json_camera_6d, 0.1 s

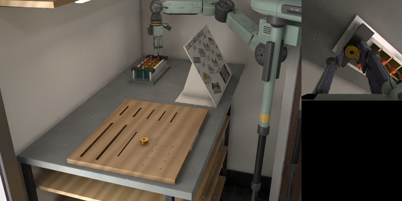R 35 -276 1993, 3 91 42, 28 39 -87, 35. Base. Camera 690, -3 -91 -42
{"arm": {"position": [0.035, -0.276, 1.993], "rotation": [0.959, -0.144, 0.246, 0.283, 0.393, -0.875], "gripper": 0.035}, "base": [0.000, 0.000, 0.000]}

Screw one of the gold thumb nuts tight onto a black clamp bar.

{"arm": {"position": [0.035, -0.277, 1.992], "rotation": [0.875, -0.226, 0.429, 0.484, 0.352, -0.801], "gripper": 0.043}, "base": [0.000, 0.000, 0.000]}
